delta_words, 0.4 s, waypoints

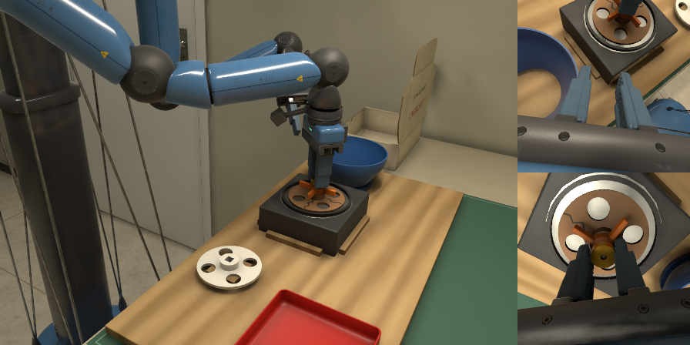R 130 431 824, 0 100 0, -27 0 96, 27. L 116 391 993, 18 67 -72, -97 0 -24, 30. Base. Camera 557, 1 46 89, 100 -2 0

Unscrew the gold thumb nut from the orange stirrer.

R down 1 ccw 51 close 27 L right 0 ccw 1 B500500500
